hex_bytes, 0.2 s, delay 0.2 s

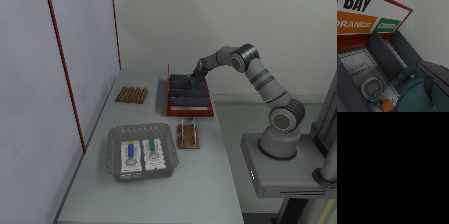R 128 702 1280, -9 100 -4, -27 2 96, 41, tips 13 3 105, 12 75 105, 5 38 53. Base. Camera 731, 0 55 83, 100 0 0

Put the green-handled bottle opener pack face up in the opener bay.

8097FF7868008008007CE800800800800800800800800800800800800
